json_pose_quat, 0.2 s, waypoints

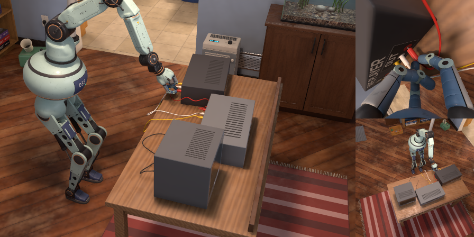R 567 94 51, 49 36 -79, -81 -16 -57, 17, tips 0 28 102, 12 10 145, -4 4 142. Base. Camera 1130 -1840 1307, -22 78 -58, 95 30 3
{"arm": {"position": [0.567, 0.094, 0.051], "rotation": [0.307, -0.756, 0.571, -0.091], "gripper": 0.017, "thumb": [0.000, 0.028, 0.102], "index": [0.012, 0.010, 0.145], "middle": [-0.004, 0.004, 0.142]}, "base": [0.000, 0.000, 0.000]}

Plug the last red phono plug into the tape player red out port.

{"arm": {"position": [0.574, 0.095, 0.053], "rotation": [0.309, -0.756, 0.570, -0.093], "gripper": 0.002, "thumb": [0.000, 0.028, 0.101], "index": [0.007, 0.005, 0.142], "middle": [0.004, 0.000, 0.137]}}
